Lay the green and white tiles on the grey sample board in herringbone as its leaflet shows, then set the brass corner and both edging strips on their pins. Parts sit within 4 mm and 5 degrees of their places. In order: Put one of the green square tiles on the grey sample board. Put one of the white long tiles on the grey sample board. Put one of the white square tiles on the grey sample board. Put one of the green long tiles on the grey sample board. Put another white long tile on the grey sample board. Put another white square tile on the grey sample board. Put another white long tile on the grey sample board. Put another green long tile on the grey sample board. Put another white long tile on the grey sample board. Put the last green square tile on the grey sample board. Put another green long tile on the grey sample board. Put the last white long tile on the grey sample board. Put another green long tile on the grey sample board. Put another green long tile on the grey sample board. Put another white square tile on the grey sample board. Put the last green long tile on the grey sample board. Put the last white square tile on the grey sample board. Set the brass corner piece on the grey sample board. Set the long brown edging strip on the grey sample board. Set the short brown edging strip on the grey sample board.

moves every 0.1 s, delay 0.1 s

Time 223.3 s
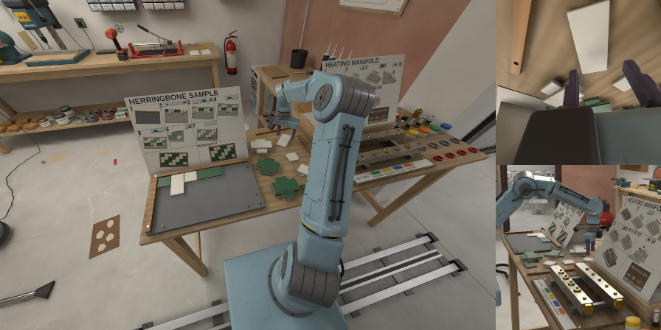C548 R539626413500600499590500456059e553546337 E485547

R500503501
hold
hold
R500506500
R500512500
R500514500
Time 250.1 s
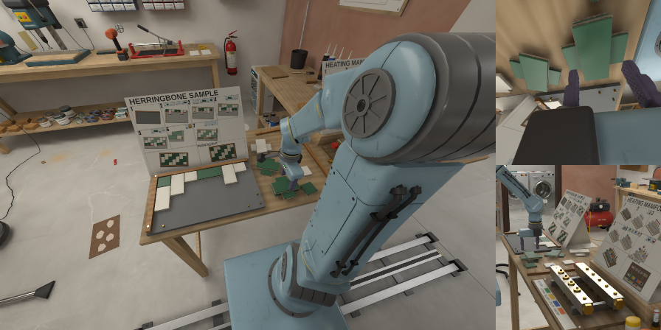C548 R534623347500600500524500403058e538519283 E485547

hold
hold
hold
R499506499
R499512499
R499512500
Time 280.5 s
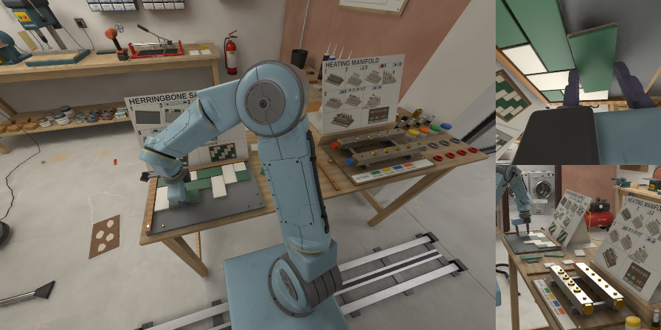C548 R443627332499600507525507403048e511532311 E485547

R499505500
R498504501
R497503501
R498502501
hold
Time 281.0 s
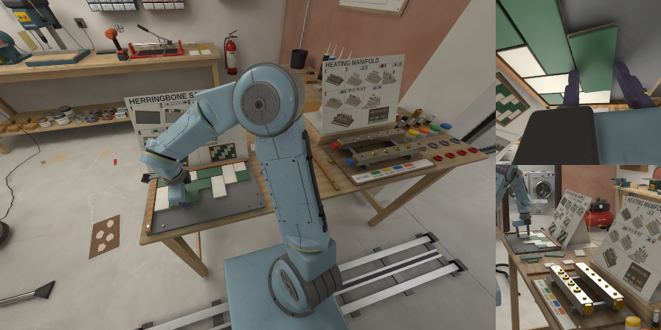C548 R442629332499600507525507403048e509533313 E485547

R500500500
hold
hold
R500500500500500500510
R500500500500500500508
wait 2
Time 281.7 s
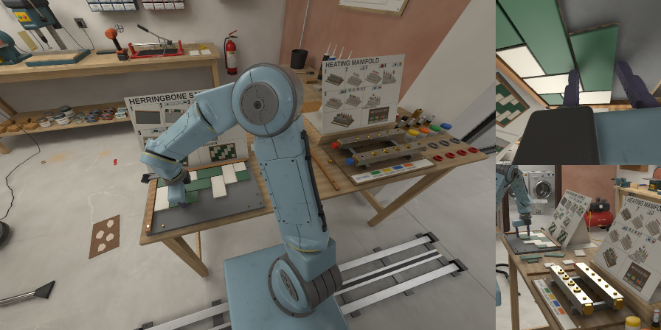C548 R442629332499600507525508403055e509533313 E485547

hold
hold
R503491502e507498500
R507481505500499500500
R517477513499492500500
R526479521499484499503
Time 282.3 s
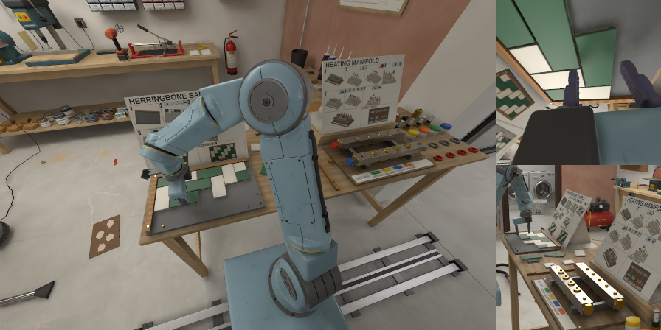C548 R443625333498600507525508404056e512532312 E485547

R532485526499475499500
R534491526499469499500
R533496526499467499500e529500508
R531498524499466499500e527502512
R529500523499465499500e525503512
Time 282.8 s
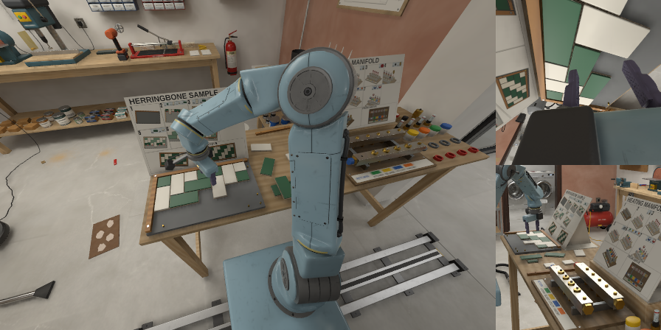C548 R461618347496600504571506430059e527529312 E485547

R527501521500465499500e523505512
R526502520500466499500
R526501520499466499500
R525501520499466498500
R524502519500466498500e522509514
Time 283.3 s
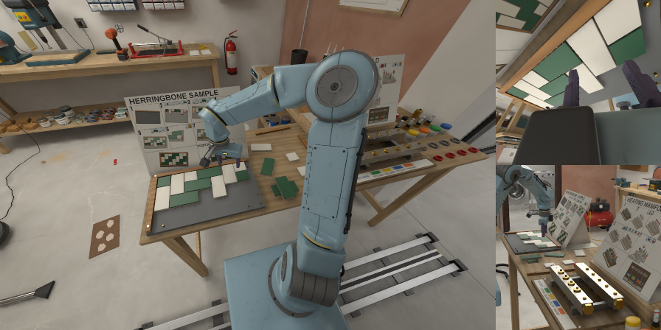C548 R476618359495600500599505488059e540531319 E485547

R524501518500466499500
R525501519500466499500
R525501520500466499500
R525501520500466499500e522511511
R526501520500467499500e522512511
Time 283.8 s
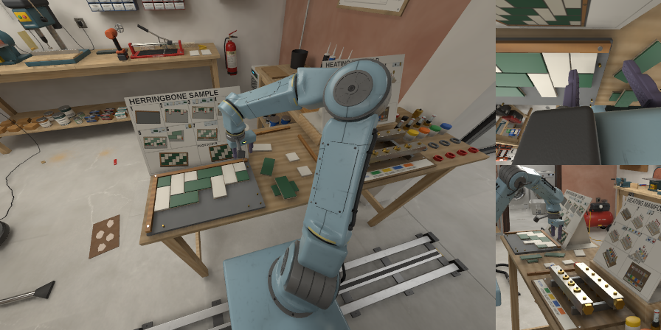C548 R490619369497600498586503550059e552536325 E485547

R526502520501466499500e521512509
R528502521501466499500e520512508
R529502523500466499500e520512508
R531505525500466499500e520513509
R533507526501467500500e521515509
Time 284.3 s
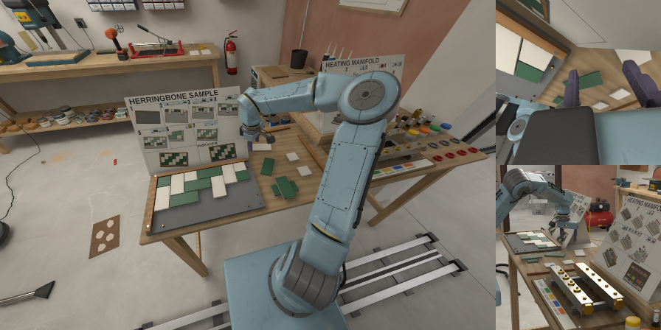C548 R505620381500600499539501592059e563543330 E485547

R532509525501471500500e520515508
R528512522501477499500e516515508
R519514516500486499500
R511514508500493500500
R505509504
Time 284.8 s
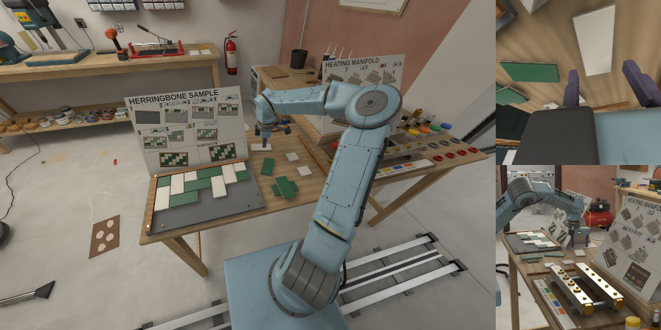C548 R519625392500600500499500600059e573551335 E485547

R502503501
hold
hold
R500506500
R499512501500501500500
R499513501
